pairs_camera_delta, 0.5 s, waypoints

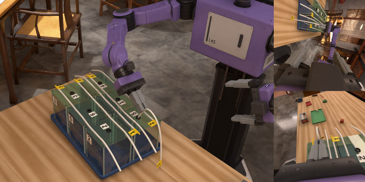R 19 58 1233, 46 87 -18, -80 32 -51, 5. L 278 29 1030, -67 -3 74, -22 -94 -24, 94. Camera 966, 5 -81 -59

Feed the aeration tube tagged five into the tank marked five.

R: position x=+0 y=+0 z=+0 grip=+9 | L: position x=-1 y=+0 z=+0
